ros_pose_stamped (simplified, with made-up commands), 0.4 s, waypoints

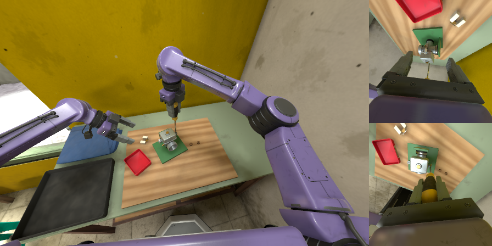R 532 13 272, 0 0 -100, 74 -67 0, 30. L 487 213 198, 9 -64 -76, 99 15 0, 85. Base. Camera 130 -5 639, 67 -5 -74, -7 -100 0
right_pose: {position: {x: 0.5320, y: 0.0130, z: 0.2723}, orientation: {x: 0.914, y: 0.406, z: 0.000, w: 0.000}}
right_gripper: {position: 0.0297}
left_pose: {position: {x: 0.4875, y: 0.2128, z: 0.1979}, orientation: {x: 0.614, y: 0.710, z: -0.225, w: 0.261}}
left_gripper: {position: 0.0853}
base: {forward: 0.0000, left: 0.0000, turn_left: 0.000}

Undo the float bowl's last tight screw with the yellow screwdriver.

right_pose: {position: {x: 0.5321, y: 0.0122, z: 0.2711}, orientation: {x: 0.735, y: 0.678, z: 0.001, w: 0.001}}
right_gripper: {position: 0.0000}
left_pose: {position: {x: 0.4872, y: 0.2125, z: 0.1982}, orientation: {x: 0.614, y: 0.710, z: -0.225, w: 0.261}}
